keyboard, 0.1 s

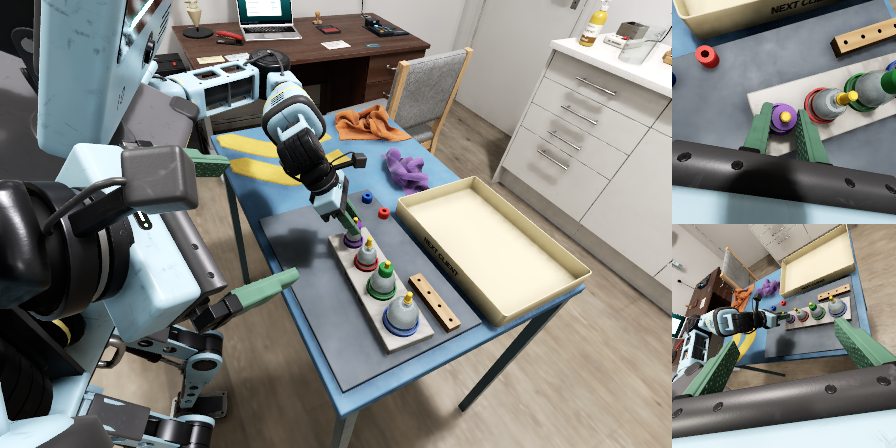R -63 218 221, 51 50 70, 57 41 -71, 110. L 78 548 562, 57 82 -6, -11 1 -99, 27. Base. Camera 638, 5 70 71, 100 -7 0

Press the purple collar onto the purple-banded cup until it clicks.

L> r1 z18
